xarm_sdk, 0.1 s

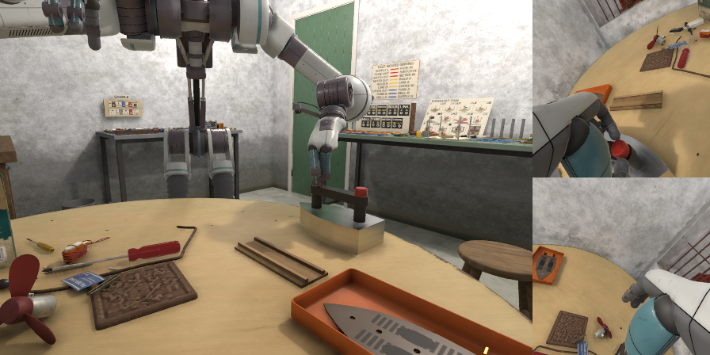R 612 -211 423, 0 0 -100, 100 0 0, 119, tips 21 -14 152, 30 130 154, 6 130 155. L 543 262 114, -1 -1 -100, -88 48 1, 18, tips 24 -31 133, 26 -85 135, 9 -54 92. Base. Camera 1236 -54 291, -95 25 -21, 25 97 0
right.set_servo_cartesian([612.3, -211.3, 422.7, -179.9, 0.1, 90.1])
right.set_gripper_position(850)
right.move_thumb(21.3, -13.6, 151.9)
right.move_index(30.0, 129.6, 153.6)
right.move_middle(5.7, 130.3, 154.5)
left.set_servo_cartesian([543.0, 262.2, 113.9, 179.4, -0.7, -118.9])
left.set_gripper_position(128)
left.move_thumb(23.9, -31.2, 133.2)
left.move_index(25.5, -85.1, 135.0)
left.move_middle(8.9, -54.0, 92.4)
base.move(0.0, 0.0, 0.0)

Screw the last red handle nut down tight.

right.set_servo_cartesian([612.4, -211.8, 422.3, -179.9, 0.1, 90.1])
right.move_index(30.0, 129.5, 153.6)
right.move_middle(5.7, 130.2, 154.5)
left.set_servo_cartesian([541.7, 262.1, 113.7, 180.0, 0.1, -95.6])
left.set_gripper_position(130)
left.move_thumb(23.9, -30.4, 133.2)
left.move_index(25.0, -85.8, 134.8)
left.move_middle(8.9, -54.1, 92.2)
base.move(-0.1, 0.0, 0.0)
